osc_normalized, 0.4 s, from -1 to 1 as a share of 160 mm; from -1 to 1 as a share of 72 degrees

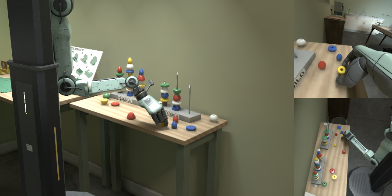R 368 -413 25, 40 -18 -90, -41 -91 0, 26, tips 19 24 149, 20 86 150, 8 52 90, -13 48 79. Camera -1238 -1545 738, 76 59 -28, 61 -79 0

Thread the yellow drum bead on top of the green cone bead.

[0.006, 0.000, -0.013, 0.000, 0.000, 0.000, 0.73, 0.004, 0.029, 0.000, 0.008, -0.044, 0.001, 0.000, 0.000, 0.000, 0.000, 0.000, 0.000]
